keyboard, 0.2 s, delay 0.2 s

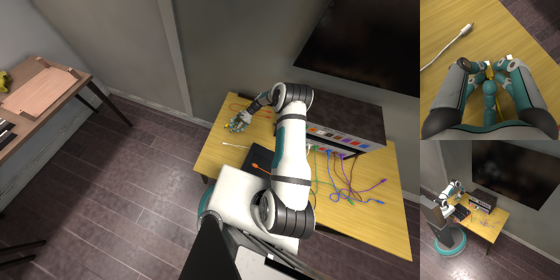R 167 856 488, -59 71 -38, 17 57 80, 25, tips 0 -22 147, 21 -7 147, 11 15 146, 12 -17 93, -17 -6 147. Base. Camera 1637, 0 91 42, 100 0 0

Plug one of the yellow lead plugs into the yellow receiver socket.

> f4 q2 x1
